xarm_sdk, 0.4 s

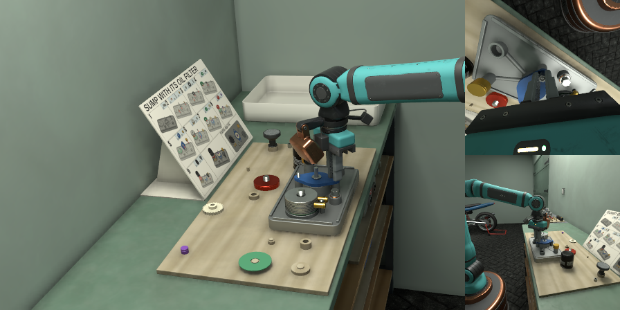R 528 -244 90, 0 0 -100, -63 77 0, 12. Camera 385 1150 788, 25 -88 -41, -97 -23 -10
arm.set_servo_cartesian([527.9, -244.4, 90.3, -180.0, 0.1, -140.7])
arm.set_gripper_position(93)

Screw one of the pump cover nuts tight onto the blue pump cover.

arm.set_servo_cartesian([527.5, -244.7, 90.0, -180.0, -0.1, -201.5])
arm.set_gripper_position(0)
